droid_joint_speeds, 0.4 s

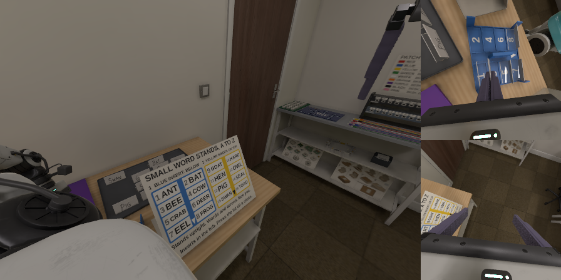R joints 130 -8 -90 37 -76 99 -141, 562 35 521, 40 6 -91, 14 -99 0, 128. L joints 50 134 -114 94 -32 63 -96, -9 555 90, 12 -44 -89, -34 -86 37, 2. Torso joints 393. Base. Camera 129 68 587, 57 66 -50, 75 -66 0

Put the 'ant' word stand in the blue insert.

[0.00, 0.01, 0.00, 0.01, 0.00, 0.00, 0.00, 0.00, 0.23, -0.23, -0.34, -0.17, 0.02, -0.17, -0.09, 1.00, 0.000, 0.000, 0.000, 0.000]
